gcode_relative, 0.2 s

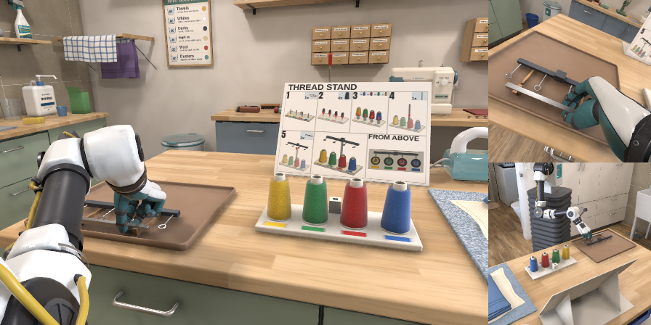R 479 -311 22, 17 30 -94, 86 -51 -1, 6, tips 15 35 124, 24 56 125, 6 57 124, -10 40 63, -21 39 57. Base. Camera -147 -407 317, 94 -22 -28, -23 -97 -2

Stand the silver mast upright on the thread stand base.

G91 G1 X-0.2 Y-0.1 Z1.7 A0.0 B0.0 C0.0 S0.0
M100 (middle) 0.0 -1.1 0.2
M100 (ring) 0.1 -0.2 -2.7
M100 (little) 0.1 0.1 -1.2
